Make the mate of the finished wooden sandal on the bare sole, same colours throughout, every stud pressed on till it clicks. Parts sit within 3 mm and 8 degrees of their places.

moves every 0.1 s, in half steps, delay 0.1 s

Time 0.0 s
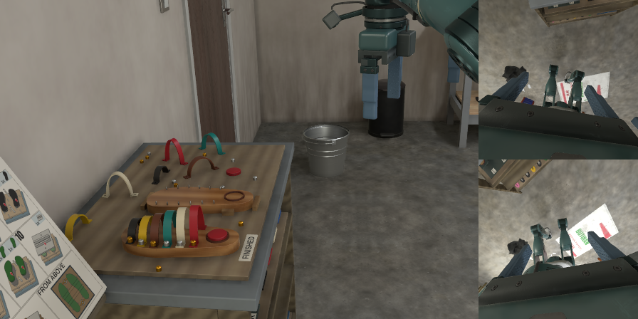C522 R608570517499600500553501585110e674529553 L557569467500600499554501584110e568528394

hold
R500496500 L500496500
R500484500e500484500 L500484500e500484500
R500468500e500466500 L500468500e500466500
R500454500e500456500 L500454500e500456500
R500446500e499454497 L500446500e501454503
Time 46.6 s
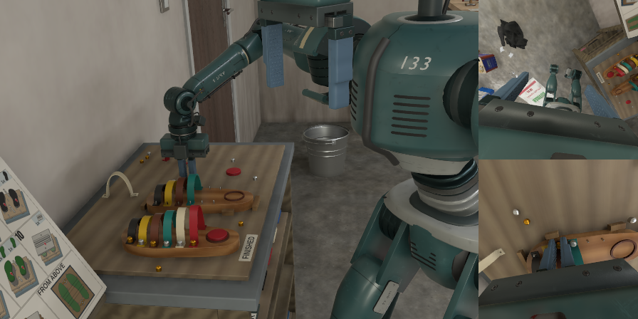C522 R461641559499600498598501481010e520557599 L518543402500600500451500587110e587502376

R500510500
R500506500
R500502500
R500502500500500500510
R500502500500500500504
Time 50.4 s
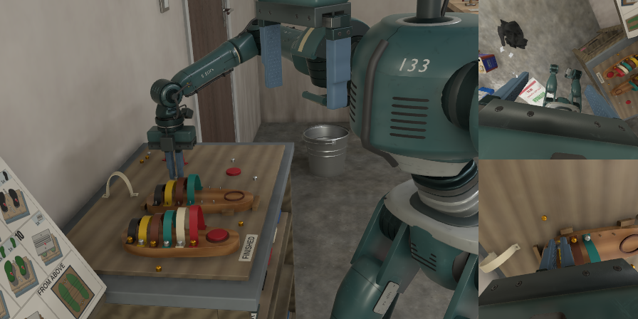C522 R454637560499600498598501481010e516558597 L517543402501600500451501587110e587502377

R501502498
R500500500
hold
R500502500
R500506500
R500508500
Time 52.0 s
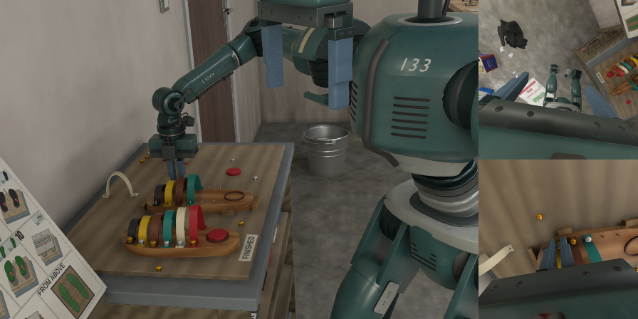C522 R454640559499600498598501482010e515558597 L518543402501600500451500587110e587502376

R500510500
R500504500
R500502500
R500502500500500500510
R500502500500500500504
hold
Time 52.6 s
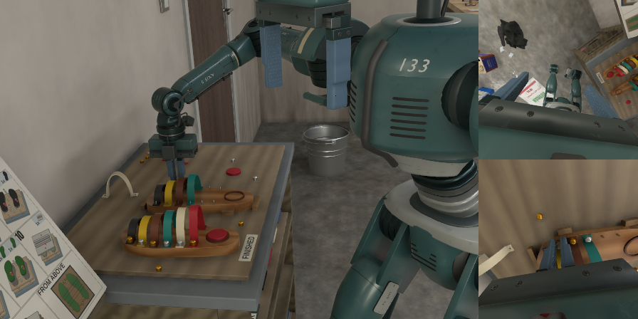C522 R454640559499600498598500482011e515558597 L517543402501600500451501587110e587502377

hold
R500496500
R499486502
R498474506
R494472525
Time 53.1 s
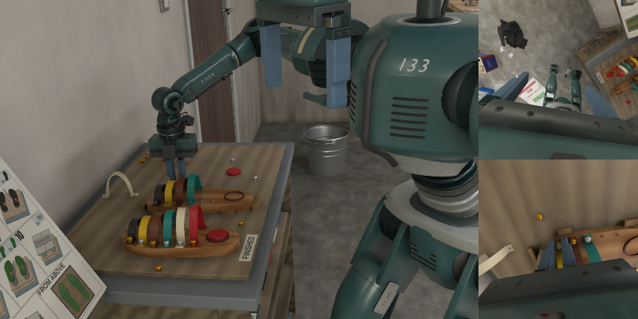C522 R454639559499600498598500482014e516558597 L517543402501600500451501587110e587502377

R491480544e518504509
R488496556
R487514558500500500508
R491532547
R494540527
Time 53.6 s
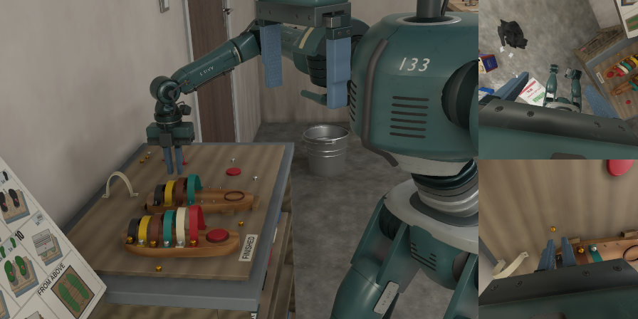C522 R451637572499600498598501482022e518558598 L517543402501600500451501587110e587502376

R497538512
R498528503
R500522500
R500520500
hold
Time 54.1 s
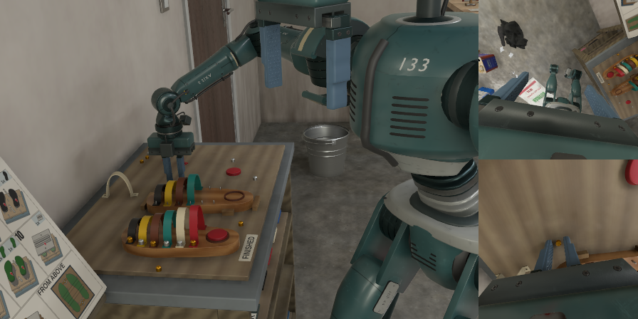C522 R451646574499600499598501482022e516558597 L517543402501600500451501587110e587502376

R500504500
hold
hold
R500500500500500500478
hold
hold
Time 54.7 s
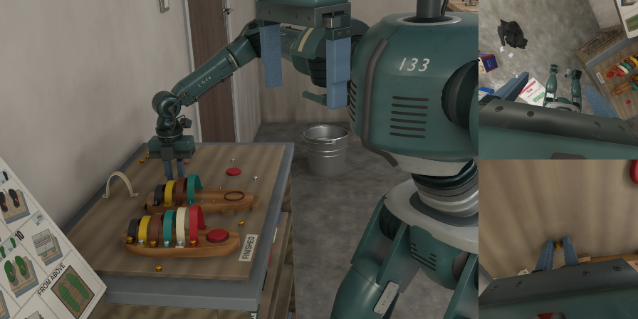C522 R451647574499600499598501482015e515558597 L517543402501600500451501587110e587502376

hold
hold
hold
R499490497
R499472494
R496456481
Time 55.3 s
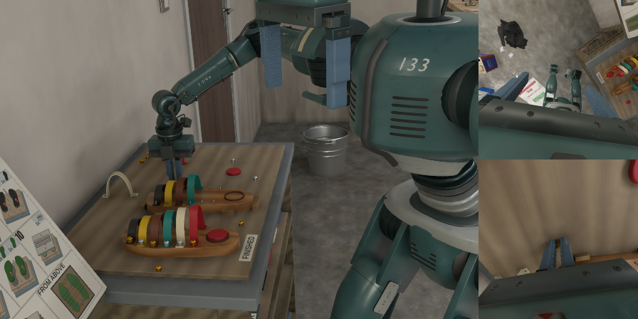C522 R451644574499600499598501482010e516558598 L517543402501600500451501587110e587502376

R489444457
R486448441
R484470435
R487494446
R493514467
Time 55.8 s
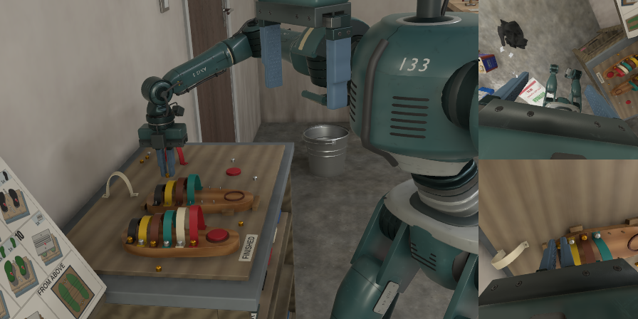C522 R448634560499600499598500482010e512559596 L517543402501600500451501587110e587502376

R497518486
R498510496
hold
R500502500
hold
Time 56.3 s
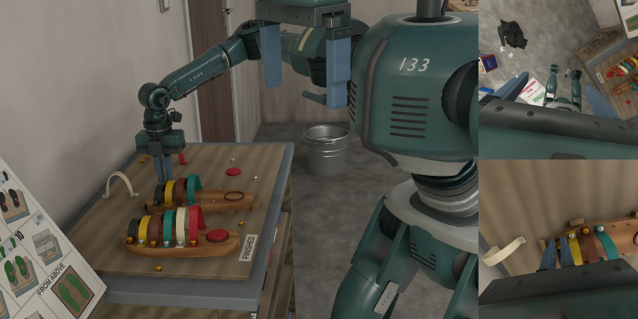C522 R447637558499600498598500482010e510559595 L517543402501600500451501587110e587502376

R500502500
R500506500
R500510500500502500500
R500508500
R500506500
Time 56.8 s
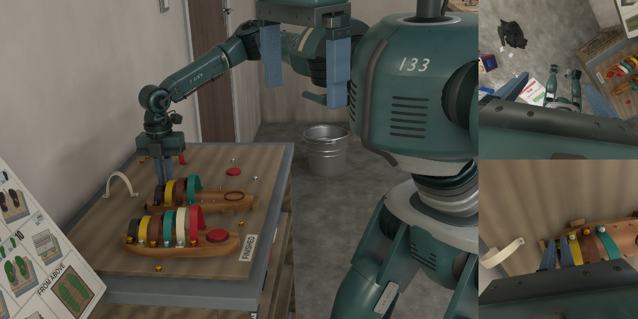C522 R447638558499600498598500481010e510559595 L517543402501600500451501587110e587502376

R500508500
R500514500
R500520500
R500518500
hold
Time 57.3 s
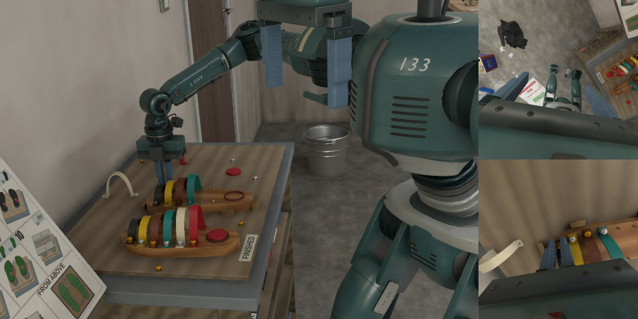C522 R447640558499600498598501481010e509560594 L518543402501600500451501587110e587502376

hold
R500510500
R500504500
hold
R500502500500500500510
R500502500500500500504
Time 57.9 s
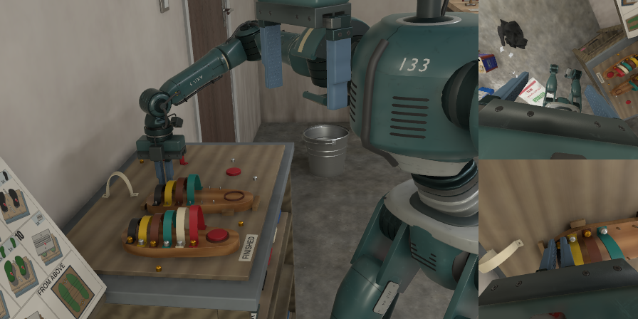C522 R447640558499600498598500481010e509560594 L517543402501600500451501587110e587502376

hold
hold
R501496498
R501482498
R502462501
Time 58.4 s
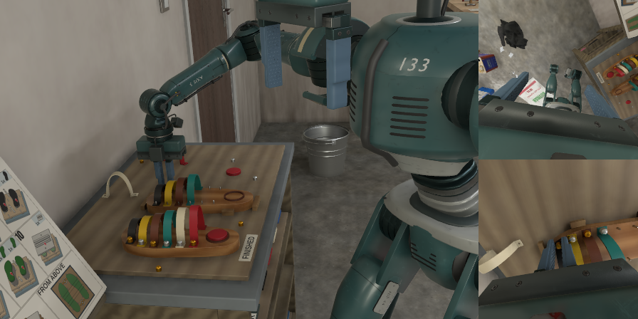C522 R447640558499600498598500481014e509560594 L517543402501600500451501587110e587502376

R508444503
R520434506e532496516
R543448511e550498522
R565468518500500500508
R582492524
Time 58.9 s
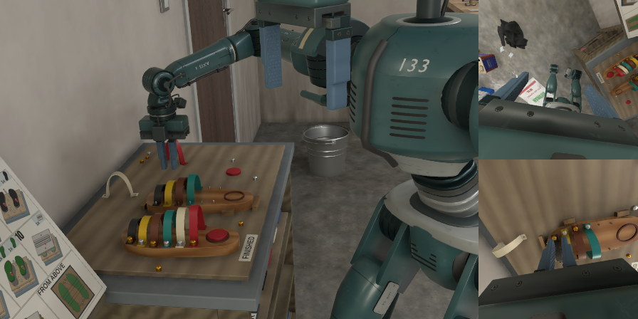C522 R454626560499600498598501481014e521558599 L517543402501600500451501587110e587502376

R591508528
R596520528
R597528527e595484511
R595532526e592488505
R593534526
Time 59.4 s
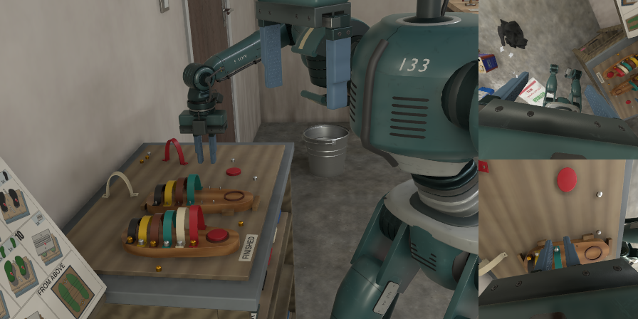C522 R478630567499600498598501481022e545553603 L517543402501600500451501587110e587502376

R591538525
R585538524e571482489
R571536519e557488489
R554534516e541494491
R531532511
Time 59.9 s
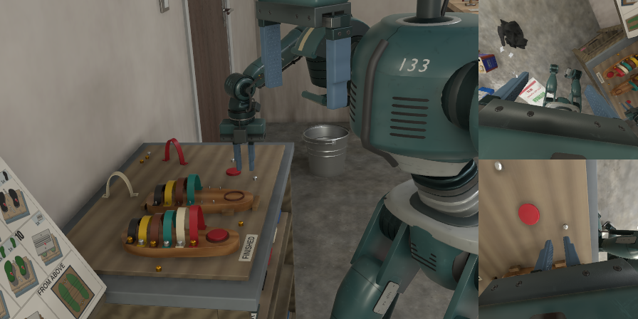C522 R498639573499600498598501481022e561549601 L517543402501600500451501587110e587502376

R511528505
R502524501
R500522500
R500514500
hold
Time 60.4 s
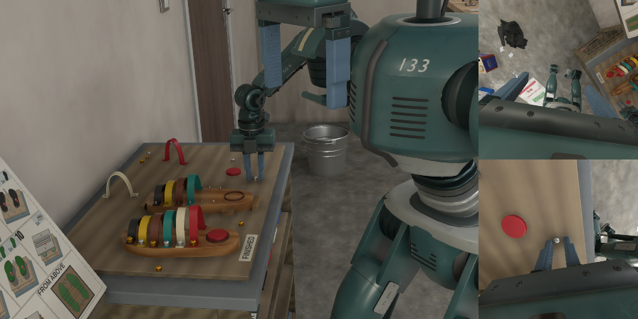C522 R503647574499600498598501481022e561550601 L517543402501600500451501587110e587502377

hold
hold
R500500500500500500478
hold
hold
hold
